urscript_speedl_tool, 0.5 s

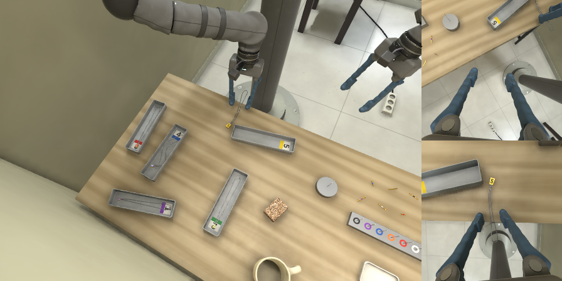R 51 751 493, -11 94 -32, -94 0 33, 40. L 377 642 427, -33 93 -15, -40 1 92, 70. Camera 772, -6 90 42, 100 7 0

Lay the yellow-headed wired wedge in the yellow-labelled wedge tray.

speedl(in_tool([0.000, 0.000, 0.000, 0.00, 0.00, 0.00]), a=5) # right
rq_move(173) # right
speedl(in_tool([-0.028, -0.006, -0.018, 0.03, -0.01, -0.08]), a=5) # left
rq_move(112) # left
